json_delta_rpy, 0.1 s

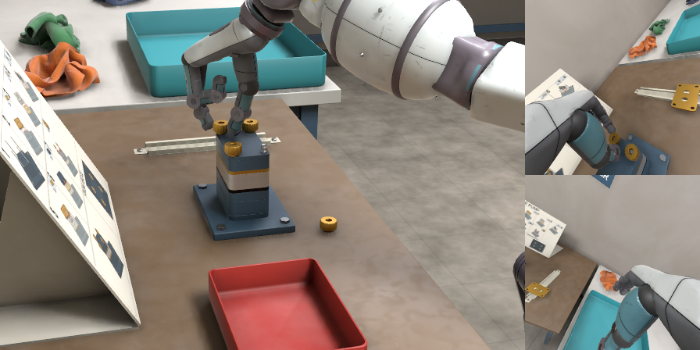R 545 -429 445, 0 0 -100, 100 0 0, 119, tips 21 -14 152, 30 130 154, 6 130 155. L 736 122 134, 0 0 -100, -89 46 0, 11, tips 19 -35 153, 23 -78 154, 9 -53 81. Camera 837 1342 585, -12 -91 -40, -99 13 1

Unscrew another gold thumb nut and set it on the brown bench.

{"left": {"rotation": {"roll": -0.1, "pitch": 0.1, "yaw": -3.0}, "grip": 0.12}}
